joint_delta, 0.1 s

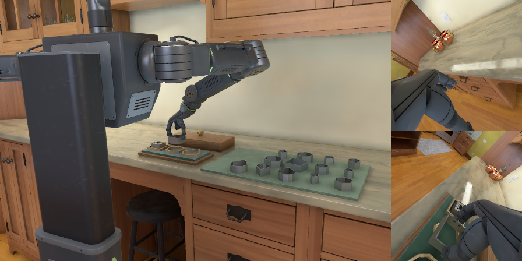R joints 93 29 -117 103 95 -29 -12, 455 9 92, -1 -1 -100, 16 99 -1, 47, tips 12 8 104, 20 68 105, 6 69 105, -8 35 48, -18 34 43. L joints 90 130 -94 132 58 -63 55, 269 541 200, 0 0 -100, -71 -70 0, 81, tips 13 10 103, 18 -89 104, 3 -90 105, -11 -90 102, -24 -88 86. Torso joints 846. Base. Camera -660 -617 403, 88 42 -22, 43 -90 -3

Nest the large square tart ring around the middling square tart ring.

R469381532384525487498485t502525495i499487498m499488497r499501499l500501499 L500500491500493506503500 T504 B500500500
